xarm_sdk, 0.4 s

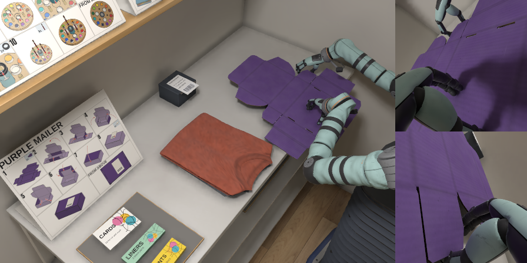R 666 -295 21, 31 -6 -95, 68 71 18, 36, tips 13 15 104, 17 63 105, 4 63 105. L 474 -96 15, 16 2 -99, -88 46 -14, 64, tips 12 -4 105, 17 -80 106, 3 -82 104. Base. Camera -23 1058 1140, 49 -48 -72, -70 -71 0
right.set_servo_cartesian([666.4, -294.5, 21.2, 169.4, 15.3, 133.7])
right.set_gripper_position(375)
right.move_thumb(12.5, 15.1, 104.4)
right.move_index(17.4, 63.1, 105.2)
right.move_middle(3.6, 63.3, 105.1)
left.set_servo_cartesian([473.9, -96.4, 15.2, -172.1, 5.3, -116.7])
left.set_gripper_position(677)
left.move_thumb(12.0, -4.5, 105.5)
left.move_index(17.3, -80.4, 105.6)
left.move_middle(2.8, -82.1, 104.2)
base.move(0.0, 0.0, 0.0)

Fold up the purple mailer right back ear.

right.set_servo_cartesian([666.2, -275.9, 42.2, 169.0, 16.6, 137.5])
right.set_gripper_position(367)
right.move_thumb(13.2, 16.4, 104.4)
right.move_index(17.4, 63.3, 105.2)
right.move_middle(3.6, 63.4, 105.2)
left.set_servo_cartesian([474.5, -95.0, 7.1, -177.1, 2.1, -116.9])
left.set_gripper_position(713)
left.move_thumb(12.4, 1.1, 105.0)
left.move_index(17.4, -79.9, 105.7)
left.move_middle(3.6, -79.6, 105.4)
base.move(0.2, 0.0, 0.0)
